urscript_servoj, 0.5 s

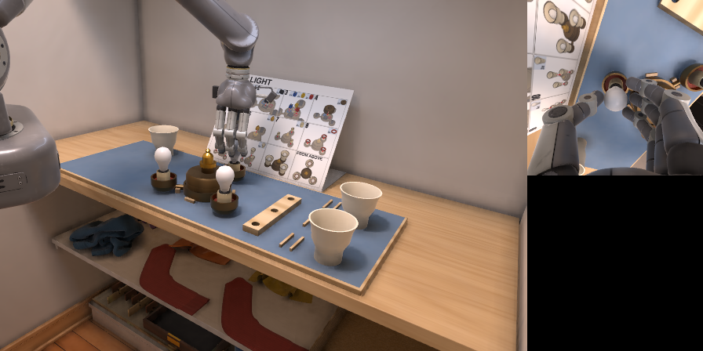R joints -47 50 -41 91 22 63 113, 632 194 117, 0 0 -100, -74 -67 0, 44, tips 0 -32 177, 30 26 177, 0 36 179, -30 25 177. Torso joints 791. Base. Camera 77 -645 440, 57 73 -38, 80 -60 6
servoj([-0.8177, 0.8797, -0.7182, 1.5848, 0.3806, 1.1008, 1.9696])
rq_move(181)
set_thumb([0.000, -0.032, 0.177])
set_index([0.030, 0.026, 0.177])
set_middle([0.000, 0.036, 0.179])
set_ring([-0.030, 0.025, 0.177])
set_torso([0.791])
set_base([0.000, 0.000, 0.0000])

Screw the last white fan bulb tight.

servoj([-0.6423, 0.7888, -0.4440, 1.5925, 0.1479, 0.9959, 1.1024])
rq_move(175)
set_thumb([0.000, -0.037, 0.176])
set_index([0.030, 0.033, 0.177])
set_middle([0.000, 0.035, 0.178])
set_ring([-0.030, 0.033, 0.178])
set_base([0.000, 0.000, -0.0001])
